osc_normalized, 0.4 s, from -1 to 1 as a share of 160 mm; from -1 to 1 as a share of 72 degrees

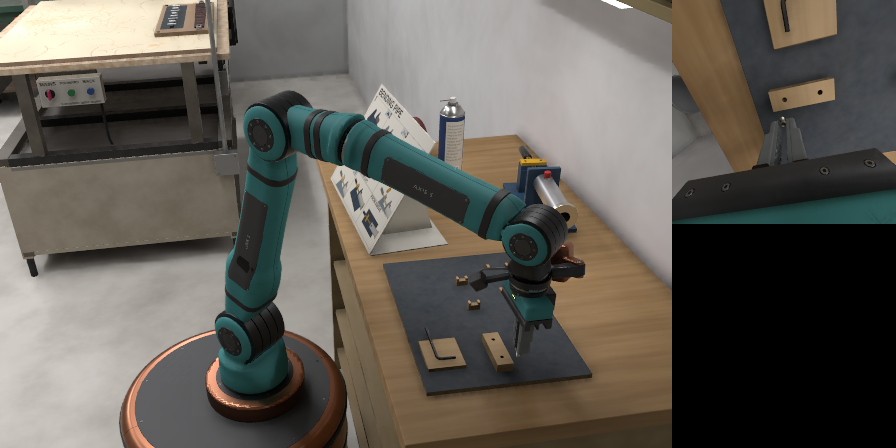R 544 -513 58, 0 0 -100, 1 100 0, 9. Base. Camera 94 -1432 863, 12 86 -49, 99 -15 -3

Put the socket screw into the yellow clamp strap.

[0.147, 0.362, 0.139, -0.002, 0.000, 0.216, 1.00, 0.000, 0.000, 0.000]
